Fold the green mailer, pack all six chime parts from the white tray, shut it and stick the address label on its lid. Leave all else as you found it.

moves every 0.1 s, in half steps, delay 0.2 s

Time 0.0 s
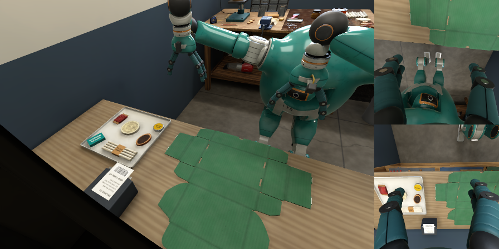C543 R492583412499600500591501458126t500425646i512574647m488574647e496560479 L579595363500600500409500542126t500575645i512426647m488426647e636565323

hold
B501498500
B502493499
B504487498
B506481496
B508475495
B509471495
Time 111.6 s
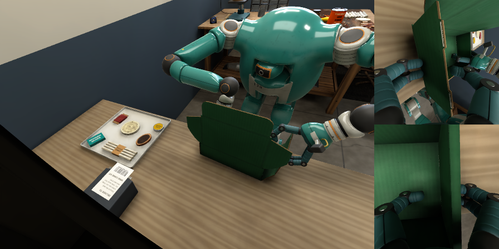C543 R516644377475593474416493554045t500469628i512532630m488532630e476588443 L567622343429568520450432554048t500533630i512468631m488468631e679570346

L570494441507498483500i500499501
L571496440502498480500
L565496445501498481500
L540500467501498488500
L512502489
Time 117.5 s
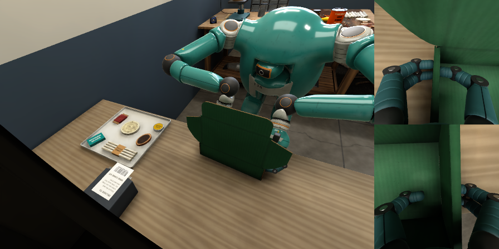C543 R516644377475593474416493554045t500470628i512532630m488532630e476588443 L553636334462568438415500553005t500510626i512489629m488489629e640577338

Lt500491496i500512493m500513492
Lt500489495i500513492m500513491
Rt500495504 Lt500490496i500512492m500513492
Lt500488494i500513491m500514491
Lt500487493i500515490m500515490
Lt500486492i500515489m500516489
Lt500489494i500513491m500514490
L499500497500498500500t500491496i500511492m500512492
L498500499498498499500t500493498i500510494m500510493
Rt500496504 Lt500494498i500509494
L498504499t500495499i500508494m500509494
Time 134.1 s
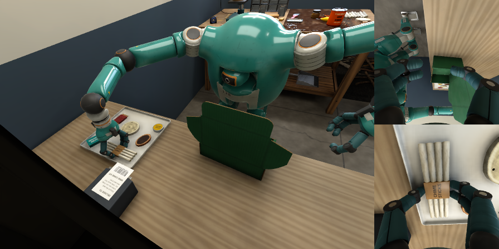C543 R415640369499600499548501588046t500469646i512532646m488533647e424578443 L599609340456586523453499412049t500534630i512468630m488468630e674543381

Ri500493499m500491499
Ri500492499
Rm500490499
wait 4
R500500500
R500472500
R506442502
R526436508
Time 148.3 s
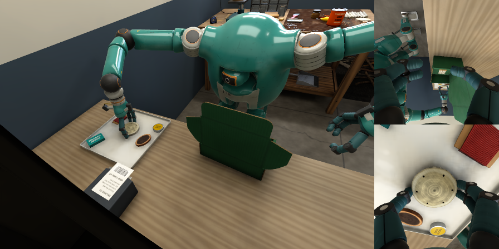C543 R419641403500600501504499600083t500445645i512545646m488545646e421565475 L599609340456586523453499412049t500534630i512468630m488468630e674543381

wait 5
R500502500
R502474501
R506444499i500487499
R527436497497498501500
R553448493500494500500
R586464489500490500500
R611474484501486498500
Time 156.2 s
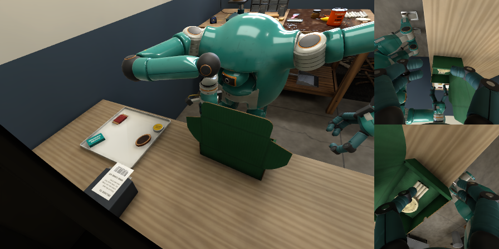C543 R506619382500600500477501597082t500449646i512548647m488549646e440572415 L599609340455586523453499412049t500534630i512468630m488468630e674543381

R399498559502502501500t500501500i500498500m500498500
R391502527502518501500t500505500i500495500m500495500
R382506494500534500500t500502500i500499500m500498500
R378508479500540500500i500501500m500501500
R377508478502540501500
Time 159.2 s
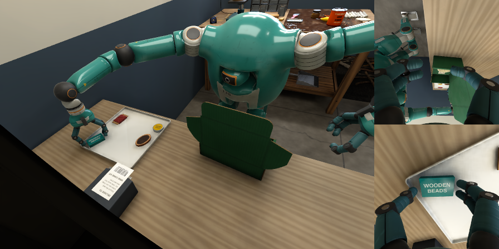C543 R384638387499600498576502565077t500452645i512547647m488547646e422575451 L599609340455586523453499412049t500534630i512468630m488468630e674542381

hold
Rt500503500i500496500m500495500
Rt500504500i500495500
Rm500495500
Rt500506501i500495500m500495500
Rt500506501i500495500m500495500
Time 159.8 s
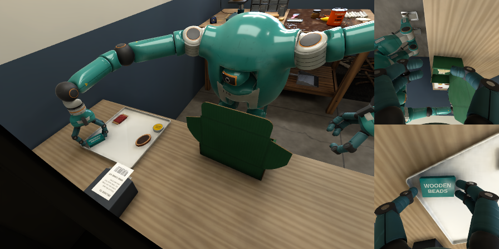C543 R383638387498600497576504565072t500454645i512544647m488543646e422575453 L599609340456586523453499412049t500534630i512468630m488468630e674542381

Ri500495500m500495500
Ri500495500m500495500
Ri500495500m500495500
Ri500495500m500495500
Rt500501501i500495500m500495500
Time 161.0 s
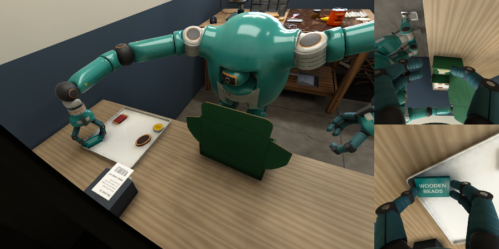C543 R383638386498600497576504565061t500455645i512534646m488534646e422575453 L599609340456586523453499412049t500534630i512468630m488468630e674542381

hold
R505512503
R505484503
R509456504505498496500i500497499
R529442503502496497500t500507500i500495500m500496500
R555450504501496498500t500507500i500494500m500494500
R569472506503494499500t500503501i500497501m500497501
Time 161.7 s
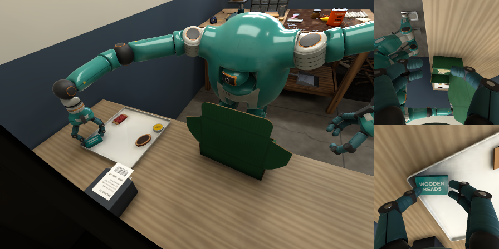C543 R384634387499600499576502565052t500462645i512531646m488531646e422573453 L599609340456587523453500412049t500534630i512468630m488468630e674542381

R543490505501496498500t500504500i500496500m500496500
Rt500504500i500496500m500496500
Rt500505500i500495500m500495500
R500500500500500500500t500505500i500495500m500495500
Rt500504500i500495500m500496500
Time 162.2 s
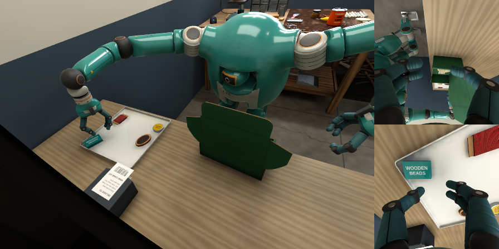C543 R395627388499600499573501568040t500468645i512526646m488526646e421569459 L599609340456586523453499412049t500534630i512468630m488468630e674542381

Rt500505500i500495500m500495500
Rt500505500i500495500m500495500
Rt500504500i500495500
Rt500505500i500495500m500495500
Rt500504500i500495500m500495500
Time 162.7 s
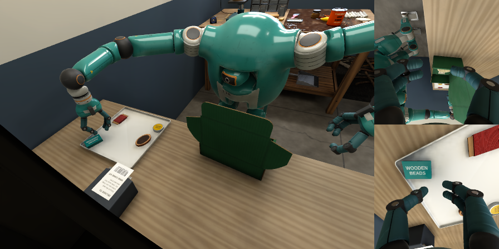C543 R395627388499600499573501568026t500475645i512518646m488519646e421569459 L599609340456586523453500412049t500534630i512468630m488468630e674542381

Rt500504500i500495500m500495500
Rt500504500i500495500m500495500
Rt500504500i500495500m500495500
Rt500504500i500495500m500495500
Rt500504500i500495500m500495500
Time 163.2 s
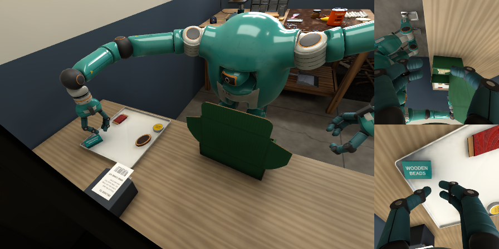C543 R395627388499600499573501568013t500481645i512512647m488512647e421569459 L599609340456586523453500412049t500534630i512468630m488468630e674542381

Rt500504500i500495500m500495500
Rt500505500m500496500
Rt500505500
R494502498t500494500i500513500m500512500
R482508497500502500500t500483500i500522500m500522500
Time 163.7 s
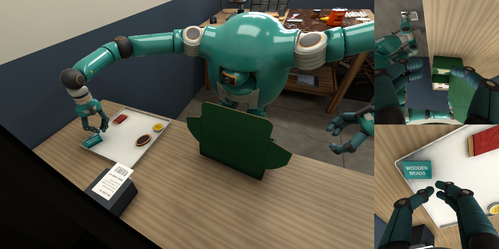C543 R395627388499600499573501568001t500487645i512505647m488506647e421569459 L599609340456586523453500412049t500534630i512468630m488468630e674542381

R473510496t500475500i500528500m500525500
R472512495500502500500t500472500i500529500m500529500
R472510495t500476500i500526500m500526500
R473510496500502500500
R473510496
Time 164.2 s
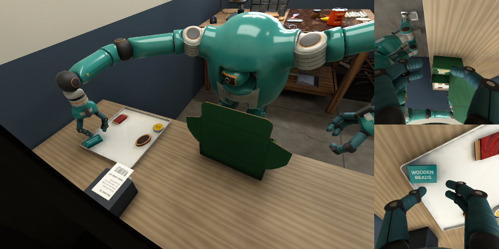C543 R390629387500600499574501567045t500467646i512530647m488529647e421570456 L599609340456587523453500412049t500534630i512468630m488468630e674542381

R473512493502502501500
R477512494
R485514497500502500500
R490518500
R496520499
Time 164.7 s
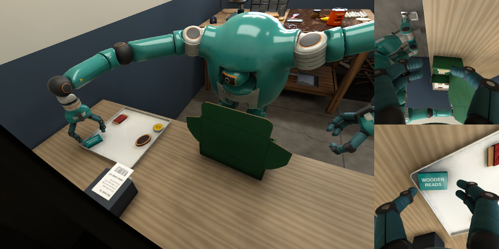C543 R383632386500600500575500566078t500451646i512547647m488547647e422573449 L599609340456587523453500412049t500534630i512468630m488468630e674542381

R500520500
R500520500
R505516506
R515508513
R522502520
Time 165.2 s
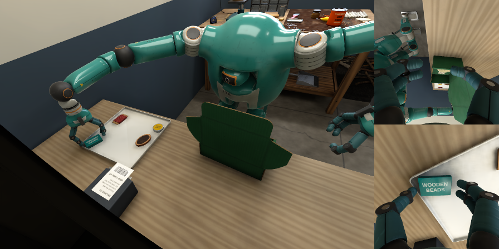C543 R382637386500600500576500565079t500451646i512547647m488547647e423575448 L599609340456586523453500412049t500534630i512468630m488468630e674542381

R524502522
R519502518
R510506510
R503506502t500501500
hold
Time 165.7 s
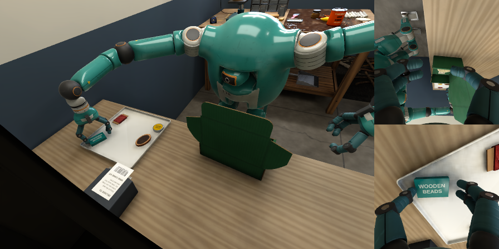C543 R387638390499600500576501565080t500450646i512547647m488547647e421574457 L599609340456586523453500412049t500534630i512468630m488468630e674542381

hold
hold
hold
R495510497
R492518494
R495514497
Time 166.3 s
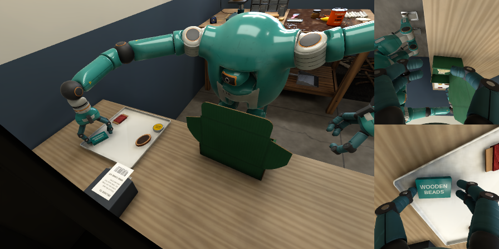C543 R388639391500600500576500565079t500451646i512547647m488547647e421574457 L599609340456586523453500412049t500534630i512468630m488468630e674542381

hold
hold
Rt500505500i500495500m500495500
R498506499
hold
Ri500495500m500495500
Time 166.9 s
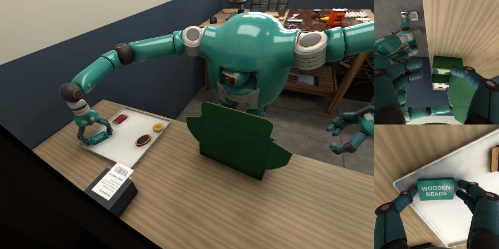C543 R387641390500600500576499565079t500452646i512548646m488548647e421575455 L599609340456586523453500412049t500534630i512468630m488468630e674542381

Rt500502500i500495500m500495500
Rt500502500i500495500m500495500
Rt500504500i500494500m500495500
Rt500505500m500495500
Rt500505500i500495500m500495500
Rt500499500i500495500m500499500
Rt500504500i500496500m500496500
Rt500510499i500492500m500492500
Rt500515498i500489499m500489499
hold
Rt500514498i500487499m500487499
hold
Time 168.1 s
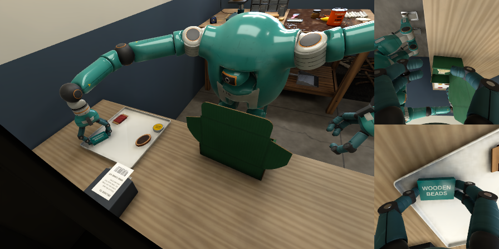C543 R387641390500600500576500565065t500459645i512541646m488541646e421575455 L599609340456586523453499412049t500534630i512468630m488468630e674542381

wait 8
R500490500
R500462500
R509444501
R528444502500498500500
R557456503500494500500
R591472505500492500500
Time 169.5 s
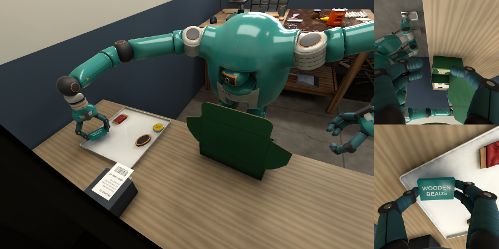C543 R388632390500600500576500565064t500459645i512541646m488540646e421572457 L599609340456586523453500412049t500534630i512468630m488468630e674542381

R615484509501490498500
R624486508501490498500
R629486507501490498500
R629486507501488498500
R629486507501488498500e501492488
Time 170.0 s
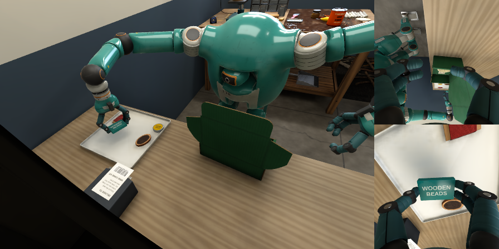C543 R416625391499600500570501572064t500459645i512540646m488540646e420567465 L599609340456586523453500412049t500534630i512468630m488468630e674542381

R629486507501488498500e502494477
R629486507501488498500
R627486506501488498500
R627486506501488498500
R627486506501490498500
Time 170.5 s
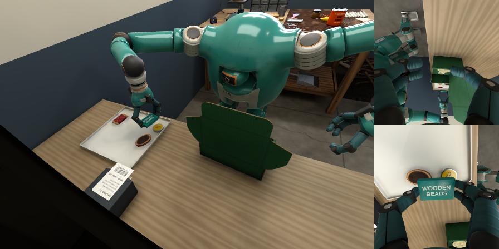C543 R452621393499600500561501579064t500459645i512540646m488540646e421565462 L599609340456586523453500412049t500534630i512468630m488468630e674542381

R627486503501490498500
R623486495501490498500
R618490477501492498500e547512384
R612496454e567508376
R608500436e578506381
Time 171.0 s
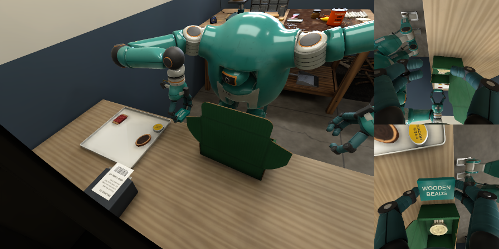C543 R487618392499600500553500585064t500459645i512540646m488540646e426570438 L599609340456587523453500412049t500534630i512468630m488468630e674542381

R606500428
R606500428
R606500428
R582500445
R537500475497500501500
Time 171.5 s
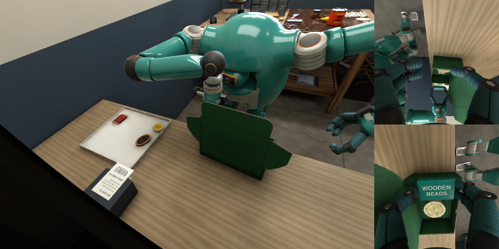C543 R517617374500600501553499585064t500459645i512540646m488540646e448572407 L599609340456587523453500412049t500534630i512468630m488468630e674542381

R506500495
hold
hold
hold
R499534494
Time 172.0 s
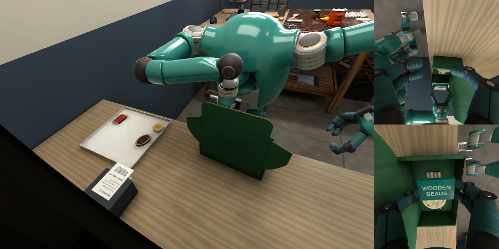C543 R525617369499600500553500585064t500459645i512540646m488540646e458571399 L599609340456587523453500412049t500534630i512468630m488468630e674542381

R498570489
R498576489
R500566493
R499554497
R498542499
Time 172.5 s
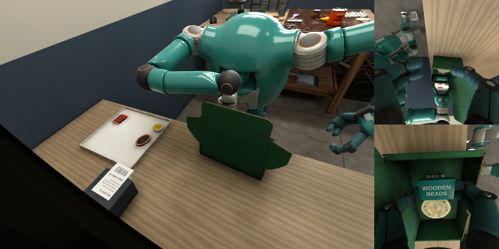C543 R525633367499600500553500585064t500459645i512540646m488540646e458580400 L599609340456587523453500412049t500534630i512468630m488468630e674542381

R500522500
R500508500
R500504500
hold
Rt500511499i500491499m500491499
Rt500504500i500497500m500497500
Rt500499500i500501500m500501500
Rt500498500i500502500m500502500
Rt500497500i500503500m500503500
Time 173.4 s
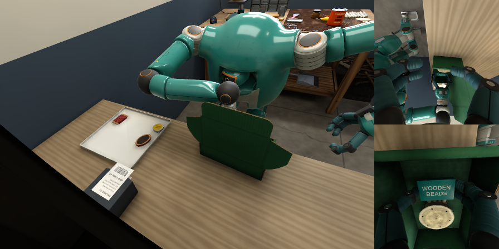C543 R525638366500600500553500585065t500458645i512541646m488541646e458583400 L599609340456586523453500412049t500534630i512468630m488468630e674542381

Rt500496500i500504500m500504500
Rt500495500i500504500m500504500
Rt500497500
hold
hold
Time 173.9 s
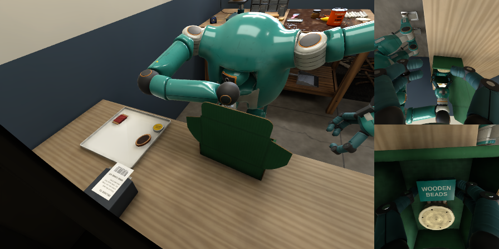C543 R525638367500600500553500585076t500453645i512546646m488546646e458583400 L599609340456586523453500412049t500534630i512468630m488468630e674542381

hold
R500498500
R500490500
R503462502
R503432507
R494422515
R477432526
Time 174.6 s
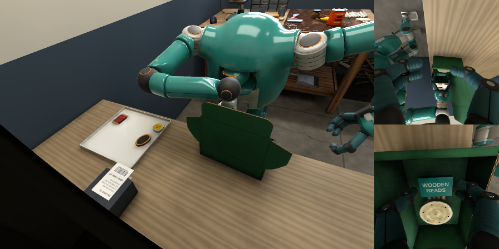C543 R525633367500600500553500585076t500453645i512546646m488546646e458581400 L599609340456586523453500412049t500534630i512468630m488468630e674542381

R443458543
R421482555
R444496539
R481500514
hold
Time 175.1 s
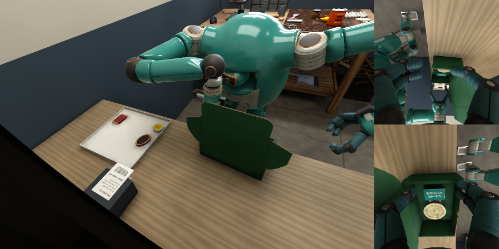C543 R512620378500600499553501585076t500453645i512546646m488546646e445574409 L599609341456586523453499412049t500534630i512468630m488468630e674542381

hold
R454498531t500505500i500495500m500495500
R405496563i500494500
R387496575501500498500t500505500m500495500
R392498568501494498500t500501500i500499500m500499500e426478628
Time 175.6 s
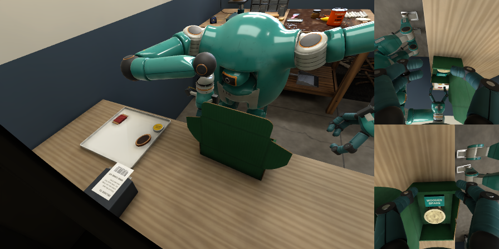C543 R505620382499600500553501585073t500454645i512545646m488545646e442574413 L599609340455586524453500412049t500534630i512468630m488468630e674542381

R402506539500464500500t500504500i500497500m500496500
R411512509500432500500t500503500m500497500
R411518494502416501500t500504500i500497500
R409518491500410500500t500501500i500499500
R408518492500410500500
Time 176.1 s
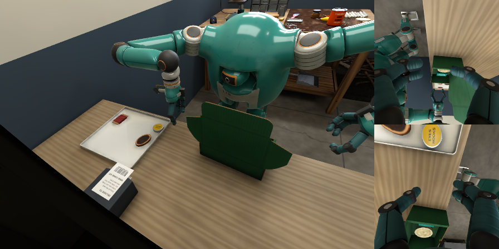C543 R477621394500600500520500598063t500460645i512540646m488540646e424570444 L599609340456586523453499412049t500534630i512468630m488468630e674542381

R410516493498410499500
R410516493497410501500e493486549
R412516493499414502500
R443510497499444502500
R481504499
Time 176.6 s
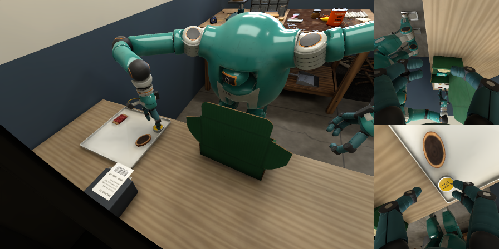C543 R451626392500600500440500580061t500460645i512539646m488539646e421569459 L599609340456586523453500412049t500534630i512468630m488468630e674542381

R498500499500496500500
hold
hold
R483520479499506502500t500499500i500501500m500501500
R465538459499510502500
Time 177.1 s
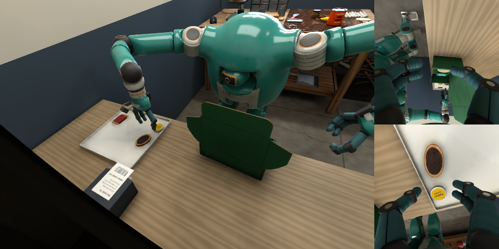C543 R446627392500600500427500569061t500460645i512539646m488539646e420568462 L599609340456586523453500412049t500534630i512468630m488468630e674542381

R464544458500508500500
R472544466500506500500t500499500
R485544483499504502500
R496542495499502502500
R500526500
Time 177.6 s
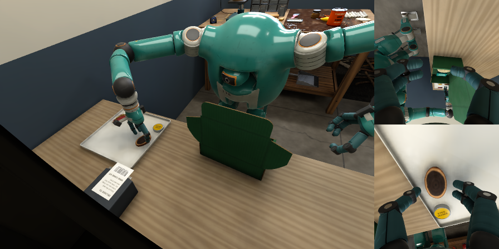C543 R439637383500600500432500573063t500460645i512540646m488540646e421574456 L599609340456587523453500412049t500534630i512468630m488468630e674542381

hold
Ri500500501m500500501
hold
Rt500504500i500496501m500496501
Rt500505500i500495500m500495500
hold
R500508500t500505500i500495500m500495500
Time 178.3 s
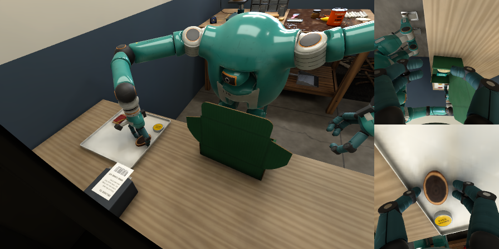C543 R439641383499600500433499574061t500460645i512539646m488539646e421577455 L599609340456586523453499412049t500534630i512468630m488468630e674542381

Rt500505500i500495500m500495500
Rt500505500
Rt500505500i500495500m500495500
Rt500505500
Rt500505500i500495500m500495500
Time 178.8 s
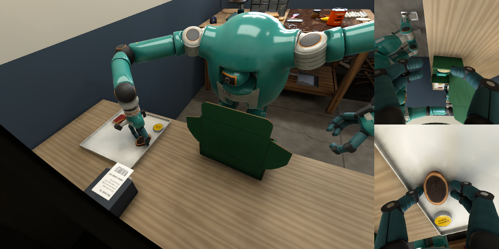C543 R438641383499600500432499574052t500465645i512535646m488535646e421577455 L599609340456586523453500412049t500534630i512468630m488468630e674542381

Rt500505500
Rt500505500i500496501m500495501
Rt500501500i500496501m500500501
Rt500503499i500498500m500498500
Rt500509498i500495499m500495499
Rt500514496i500492498m500491498
Rt500514496i500491498
Ri500489498m500489498
Rt500513497
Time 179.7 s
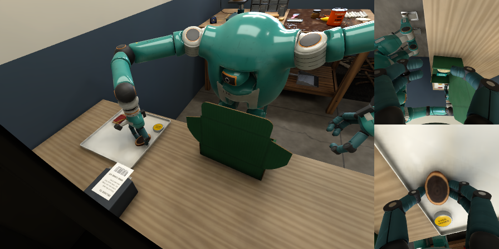C543 R438641383499600500432499574044t500470645i512531646m488532646e421577455 L599609340456586523453499412049t500534630i512468630m488468630e674542381

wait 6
R502502501
R502480501
R505452503498502499500
R518438505500514500500
R538444509500528500500
R569456516500552500500
R596466523501574498500e504488481
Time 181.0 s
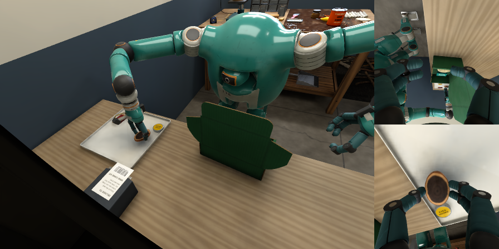C543 R440632383499600500436500577043t500470645i512530646m488532646e421573455 L599609340456586523453500412049t500534630i512468630m488468630e674542381

R607472525503582499500e504488473
R607474528503582499500
R605476527500582500500
R605478524500582500500
R605478514503572499500
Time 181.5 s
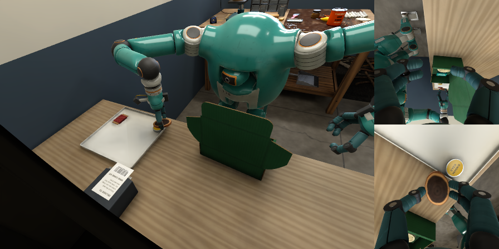C543 R465622389499600500495500600043t500470645i512530646m488532646e422570450 L599609340456586523453499412049t500534630i512468630m488468630e674542381

R608484492503556499500
R609490466500536500500
R608496443500516500500
R607500433e582496392
R607500430e588472405
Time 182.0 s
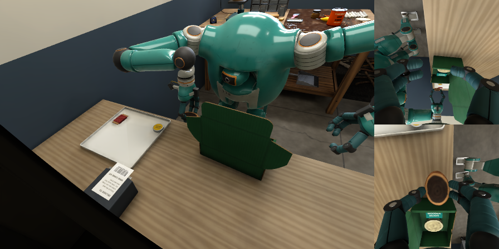C543 R495617389499600500551501586043t500470645i512530646m488532646e432572426 L599609340456587523453500412049t500534630i512468630m488468630e674542381

R607500430e595474415
R607500430e601488424
R608502429e603496435
R606500428
R586500443
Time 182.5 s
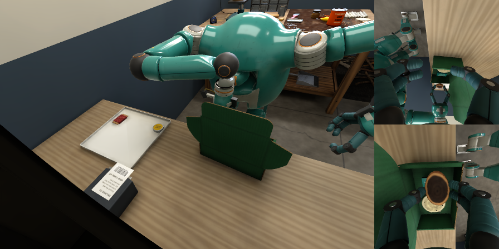C543 R525617370499600501553500585043t500470645i512530646m488532646e458568399 L599609340456587523453500412049t500534630i512468630m488468630e674542381

R542500471
hold
hold
R497500501498500499500
R500500500
